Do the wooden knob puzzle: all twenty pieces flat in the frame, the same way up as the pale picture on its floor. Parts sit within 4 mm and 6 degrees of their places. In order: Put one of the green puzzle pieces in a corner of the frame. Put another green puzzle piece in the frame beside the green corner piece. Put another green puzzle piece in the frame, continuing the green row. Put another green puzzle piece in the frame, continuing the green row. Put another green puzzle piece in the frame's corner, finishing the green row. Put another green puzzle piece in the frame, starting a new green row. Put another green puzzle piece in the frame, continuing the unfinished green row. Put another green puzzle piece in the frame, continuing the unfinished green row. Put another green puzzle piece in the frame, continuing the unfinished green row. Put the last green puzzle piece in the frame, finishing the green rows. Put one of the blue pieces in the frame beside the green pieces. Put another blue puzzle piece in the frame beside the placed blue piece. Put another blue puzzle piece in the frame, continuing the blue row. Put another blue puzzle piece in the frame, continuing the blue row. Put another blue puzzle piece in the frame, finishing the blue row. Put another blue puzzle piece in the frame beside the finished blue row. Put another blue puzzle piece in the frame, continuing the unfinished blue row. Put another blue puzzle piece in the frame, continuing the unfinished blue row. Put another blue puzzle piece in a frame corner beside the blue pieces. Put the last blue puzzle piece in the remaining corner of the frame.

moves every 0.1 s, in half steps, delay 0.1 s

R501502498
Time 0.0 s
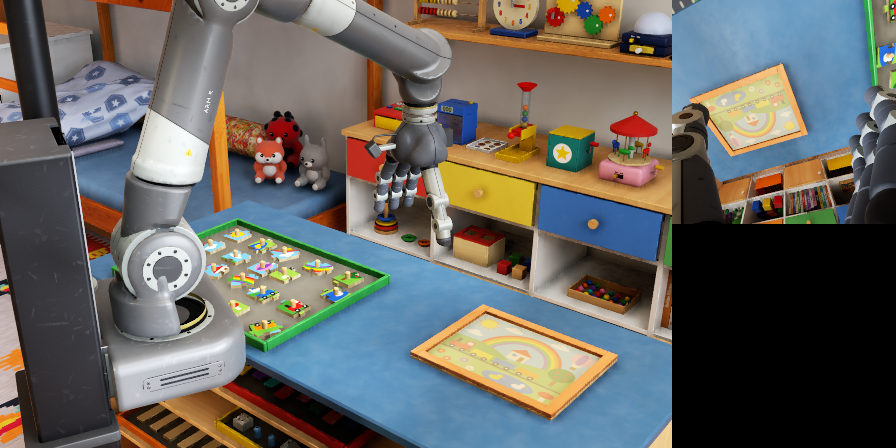C523 R536637579500600500460500591152t500408676i530590678m500590678r470590678e463531523

Ri500503499r500503499
Ri500513494r500513494
Ri500520490r500520490
Ri500527483r500527483
Ri500521485r500521485
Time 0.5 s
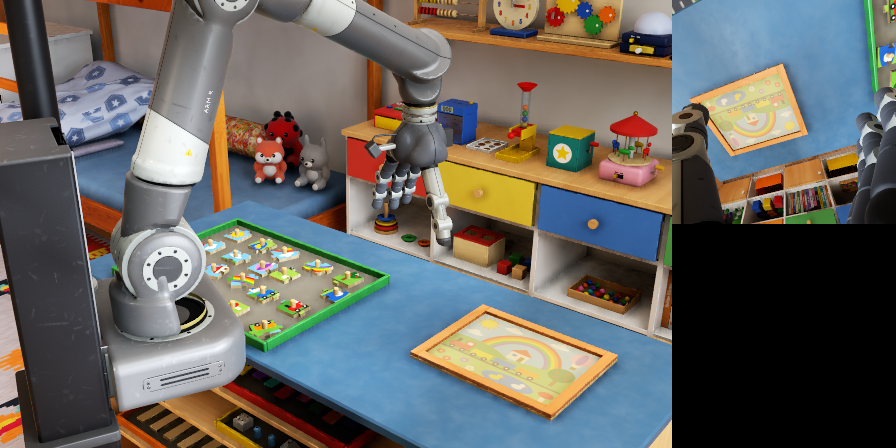C523 R536637579500600500460500591152t500408676i530602673m500590678r470602673e463531523

Ri500513490r500513490
Ri500507494r500507494
hold
Ri500501499r500501499
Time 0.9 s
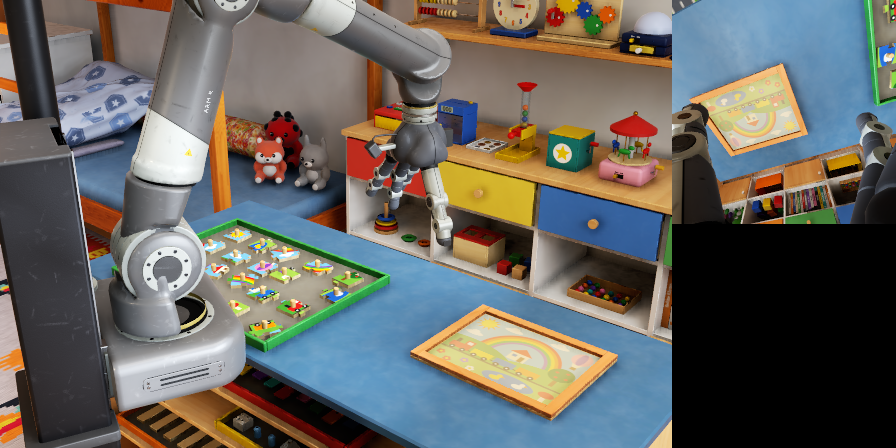C523 R536637579500600500460500591152t500407676i530623658m500590678r470623658e463531523

R495502503
R486502510501498502500
R471502522499496502500
R454502537499494502500
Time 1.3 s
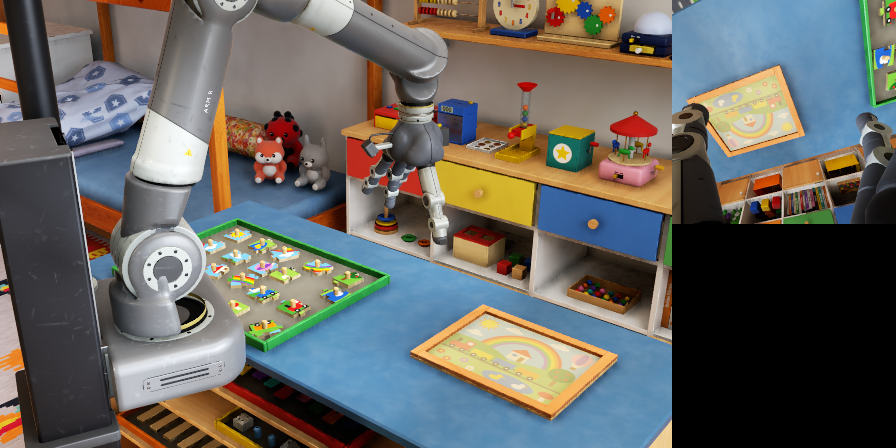C523 R534637581500600500459500591152t500407676i530625657m500590678r470625657e462531524

R434500555497490505500
R418498567498488507500
R408500576498488507500
R401500580496488507500
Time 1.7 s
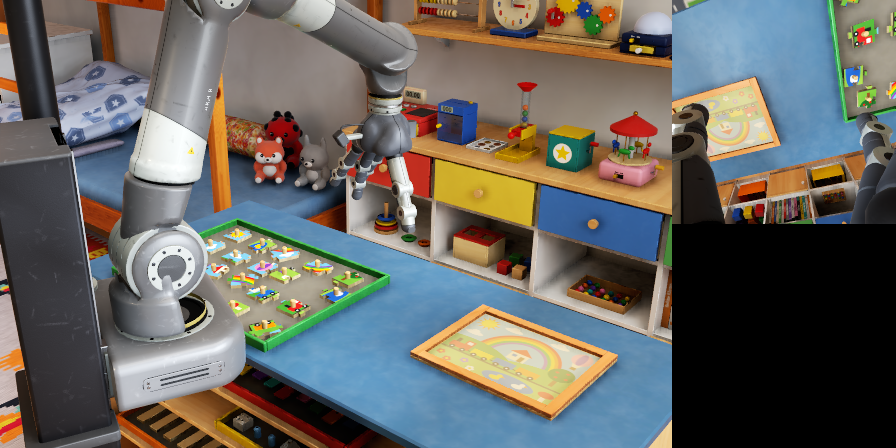C523 R518637595496600498452500588152t500407676i530625657m500590678r470625657e460531526

R400500584496486507500
R400502584496486509500
R399500582496486509500
R399500582496486507500
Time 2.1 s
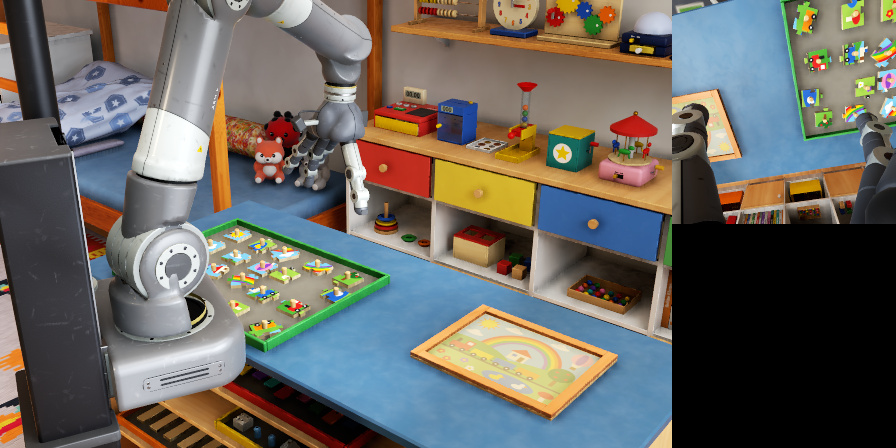C523 R496637614491599493443501583152t500407676i530625657m500590678r470625657e460532532

R399500582496486507500
R397502583496486507500
R401502582498486507500
R403500579498488507500
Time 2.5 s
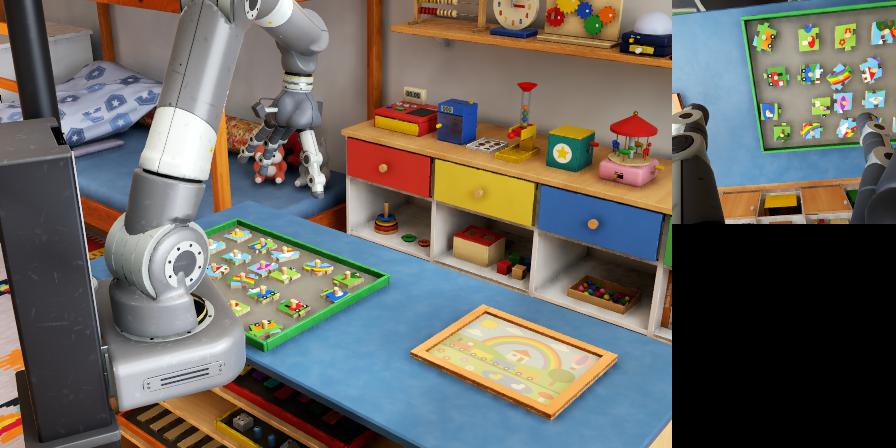C523 R474636633488598488435501576152t500407676i530625657m500590678r470625657e462536544

R413500570498488507500
R425502561497490505500
R438500549497492505500
R450500538499494504500
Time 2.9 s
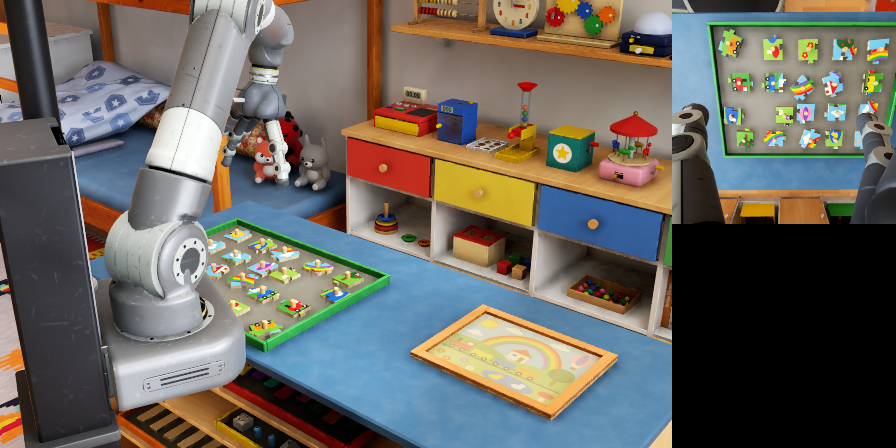C523 R455636648485597483429501570152t500407676i530625657m500590678r470625657e462544559

R464502528501496504500
R477502516501496502500
R489500507
hold
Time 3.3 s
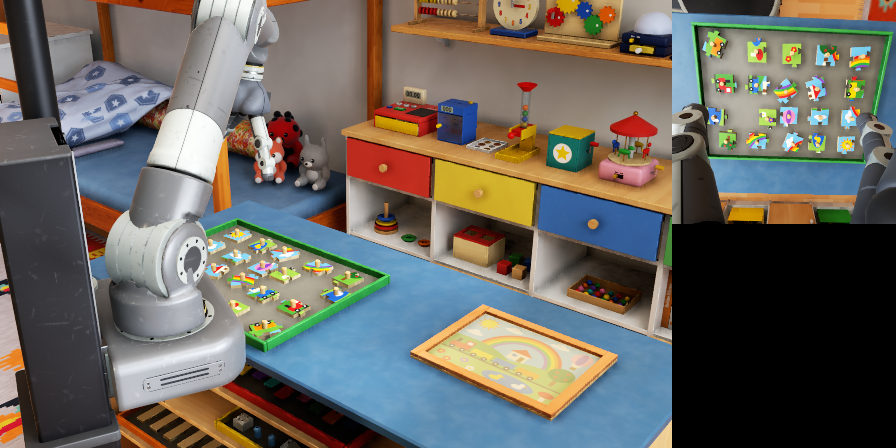C523 R448636654484597482426500568152t500407676i530625657m500590678r470625657e461548566

R501500498
hold
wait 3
R505502495
hold
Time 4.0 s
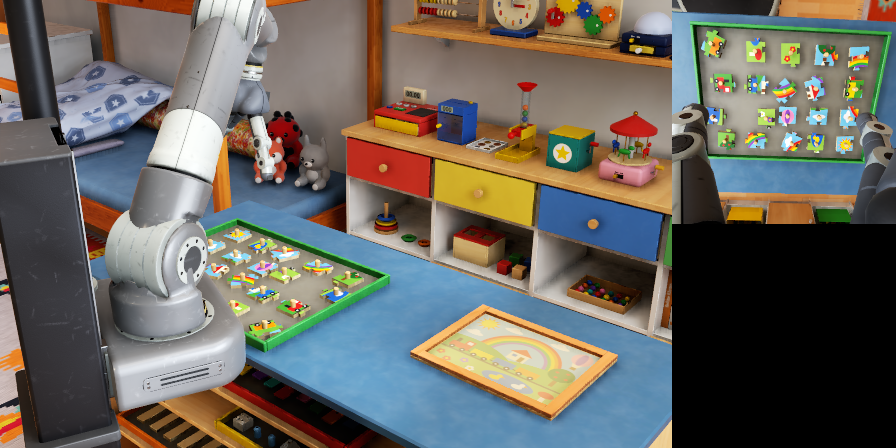C523 R448636655484597482426500568152t500407676i530625657m500590678r470625657e461548566

R503502495
hold
hold
R501502496500498500500t500505500m500495500
R498502494t500512500m500488500
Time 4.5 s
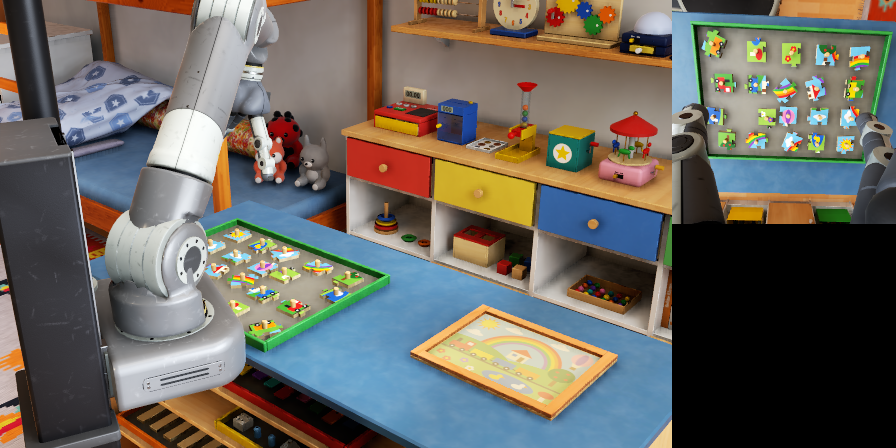C523 R448636654484597482426500568152t500407676i530625657m500590678r470625657e461548566

R496500493502494499500t500511500m500489500
R494500491502492499500t500510499m500490499
R493502489502490499500t500508499m500490499
R491502488503488497500t500507500m500489500
